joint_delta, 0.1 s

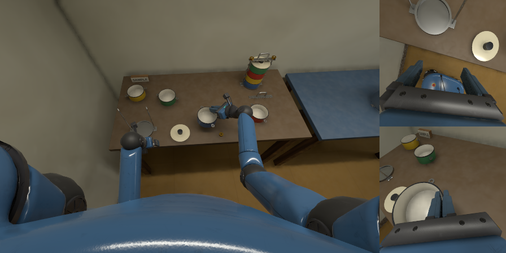R joints 2 19 70 47 -60 113, 660 -90 863, 50 62 -60, 78 -62 1, 7. L joints 6 -16 125 1 -90 -172, 396 246 867, 32 1 -95, 24 -97 7, 94. Torso joints 708. Base. Camera 97 5 1617, 50 4 -87, 7 -100 0

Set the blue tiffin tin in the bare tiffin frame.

R511525473531426426493
